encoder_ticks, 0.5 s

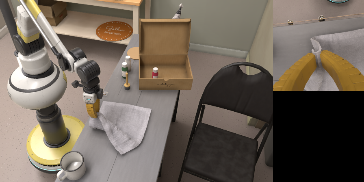R joints 73 26 132 -2 89 147, 179 -507 113, -2 -2 -100, 64 77 -3, 2. Torso joints 101. Camera -33 -1304 1054, 34 63 -70, 88 -48 0
2876,2349,3550,2028,3061,3722,2,101

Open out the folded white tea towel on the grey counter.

2769,2345,3648,2039,3071,3845,4,101
